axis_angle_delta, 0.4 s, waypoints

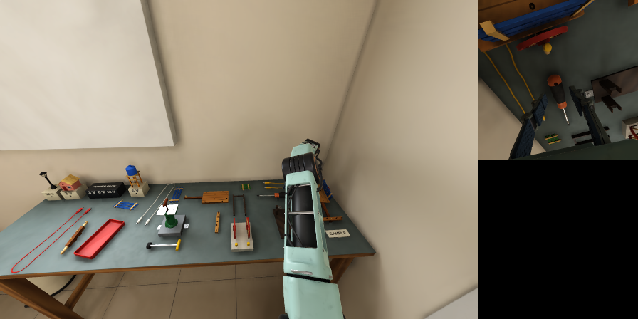R 632 -272 55, 6 24 -97, -98 21 -1, 55. Base. Camera 9 118 666, 84 -16 -51, -18 -98 0

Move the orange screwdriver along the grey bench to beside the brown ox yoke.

position: 0.0 0.0 -2.7; rotation: -0.74 0.07 -0.67 0.7
base: 0.0 0.0 0.0
